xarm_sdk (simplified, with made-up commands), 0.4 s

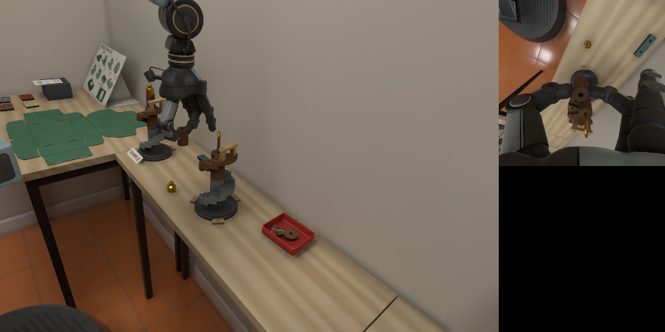R 503 -238 208, 0 0 -100, 99 16 0, 22, tips 0 -26 158, 30 108 170, 0 20 160, -30 99 175. Camera -22 -760 550, 74 44 -50, 55 -83 9
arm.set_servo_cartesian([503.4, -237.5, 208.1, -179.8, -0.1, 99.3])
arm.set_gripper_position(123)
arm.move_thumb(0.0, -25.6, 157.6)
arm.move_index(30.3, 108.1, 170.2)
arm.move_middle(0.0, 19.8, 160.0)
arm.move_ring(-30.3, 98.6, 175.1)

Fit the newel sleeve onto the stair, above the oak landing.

arm.set_servo_cartesian([522.7, -296.3, 272.1, -179.2, -0.3, 96.5])
arm.set_gripper_position(43)
arm.move_thumb(0.0, -21.8, 155.6)
arm.move_index(30.3, 108.6, 169.9)
arm.move_middle(0.0, 12.2, 156.4)
arm.move_ring(-30.3, 98.2, 175.3)
